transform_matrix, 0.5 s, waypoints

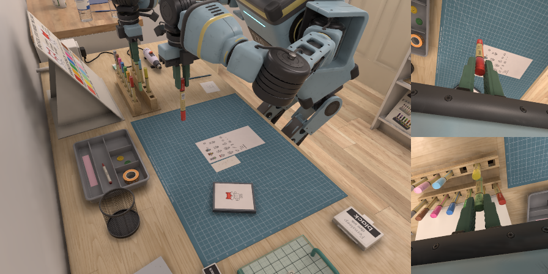R 592 -66 206, 0 0 -100, -15 99 0, 15. L 490 200 227, 0 0 -100, -97 -23 0, 15. Base. Camera 661 920 652, -25 -72 -65, -95 32 1
right matrix: -0.989 -0.151 -0.004 0.592 -0.151 0.989 0.002 -0.066 0.004 0.003 -1.000 0.206; gripper: 0.015
left matrix: 0.233 -0.972 0.003 0.490 -0.972 -0.233 -0.001 0.200 0.002 -0.002 -1.000 0.227; gripper: 0.015
base: 0.000 0.000 0.000

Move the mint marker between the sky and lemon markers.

right matrix: -0.989 -0.151 -0.003 0.569 -0.151 0.989 0.000 -0.109 0.003 0.000 -1.000 0.201; gripper: 0.000
left matrix: 0.233 -0.972 0.002 0.489 -0.972 -0.233 -0.001 0.199 0.001 -0.002 -1.000 0.227; gripper: 0.000
